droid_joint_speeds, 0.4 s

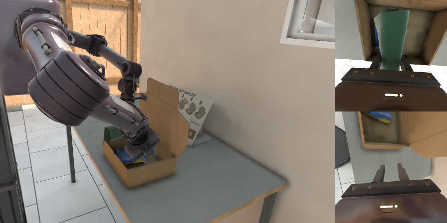R joints 2 82 -48 128 -16 -22 3, 379 -211 1000, 47 37 -80, 85 4 52, 36. L joints 74 29 -100 101 -75 -18 164, 401 81 983, 1 0 -100, 5 -100 0, 47. Torso joints 918. Base. Camera 42 -901 1461, 47 81 -34, 87 -48 6

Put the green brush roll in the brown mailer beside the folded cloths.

[0.00, 0.01, 0.00, -0.01, 0.01, 0.01, 0.00, 0.68, 0.00, -0.01, 0.00, -0.01, 0.00, 0.00, 0.01, 0.62, 0.000, 0.000, -0.008, 0.000]
